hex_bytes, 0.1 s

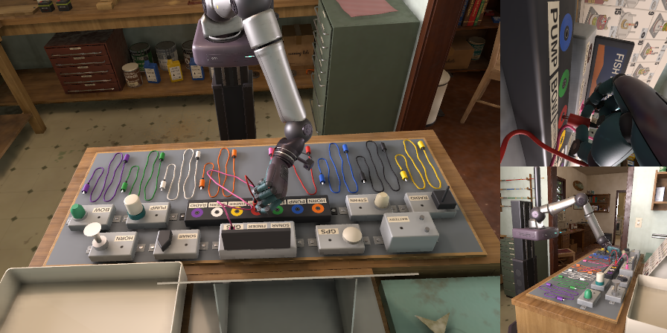R -40 740 644, -81 54 -23, 25 -4 -97, 3, tips 17 34 106, 19 58 108, 7 45 63, -10 43 56, -22 42 51. Base. Camera 1708, -4 68 73, 100 6 0

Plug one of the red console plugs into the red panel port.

80F7FB802800800800FEA7FF80C800800800800800800800800800800800800800800800800
